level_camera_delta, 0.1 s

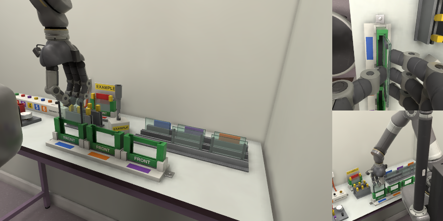R -293 166 592, 5 99 11, 39 -12 91, 0, tips 0 -11 175, 30 9 178, 0 9 177, -30 10 178. Camera 328, 2 30 95, 100 -7 0

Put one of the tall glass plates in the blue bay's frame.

R500506500t500519490i500490496m500491496r500491496
